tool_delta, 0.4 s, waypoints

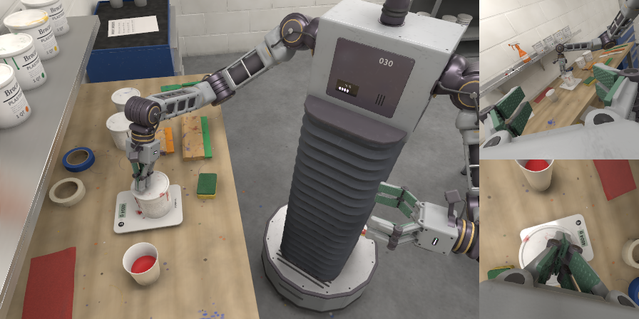R -296 776 651, -14 94 -32, -92 -1 39, 0. L 275 569 409, -89 7 46, 46 22 86, 112. Camera 933, 0 72 69, 100 0 0

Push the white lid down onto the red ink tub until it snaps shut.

R499500490501500500500 L499497503500500500500
